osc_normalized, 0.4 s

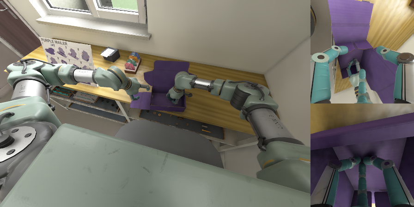R 523 2 16, 10 10 -99, -87 49 -4, 10, tips 0 -13 145, 9 6 144, -12 7 146. L 445 207 155, 48 -19 -86, 64 74 19, 74, tips 0 45 147, 39 -22 146, -39 -22 146. Base. Head 15 59. Camera 85 18 660, 50 13 -86, 26 -97 0

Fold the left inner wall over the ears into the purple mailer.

[0.005, 0.000, -0.004, 0.000, 0.000, 0.000, 1.00, 0.000, 0.037, -0.022, -0.054, -0.035, -0.030, 0.049, -0.033, -0.028, 0.005, 0.000, -0.003, 0.000, 0.000, 0.000, -0.04, 0.000, 0.000, 0.000, 0.000, 0.000, 0.000, 0.000, 0.000, 0.000, 0.000, 0.000, 0.000, 0.000, 0.000]
